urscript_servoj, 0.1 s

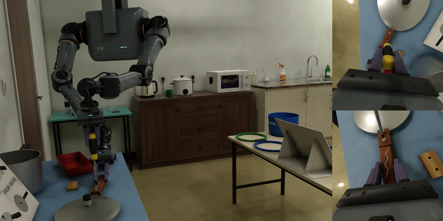R joints 46 -2 -114 49 2 -42 -77, 525 75 34, 69 17 -71, 23 -97 0, 34. L joints 42 -7 -5 49 -59 -92 -85, 601 91 213, 0 1 -100, 47 -88 0, 29. Torso joints 628. Base. Camera 1608 592 513, -96 -20 -17, -20 98 -4
servoj([0.8020, -0.0413, -1.9888, 0.8636, 0.0316, -0.7359, -1.3405]) # right
rq_move(162) # right
servoj([0.7354, -0.1192, -0.0864, 0.8539, -1.0225, -1.6142, -1.4866]) # left
rq_move(178) # left
set_torso([0.628])
set_base([0.000, 0.000, 0.0000])

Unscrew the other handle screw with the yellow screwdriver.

servoj([0.8025, -0.0410, -1.9876, 0.8639, 0.0302, -0.7351, -1.3406]) # right
rq_move(255) # right
servoj([0.7449, -0.1137, -0.0953, 0.8296, -1.0268, -1.5955, -1.5138]) # left
rq_move(255) # left
set_base([0.000, 0.000, 0.0001])
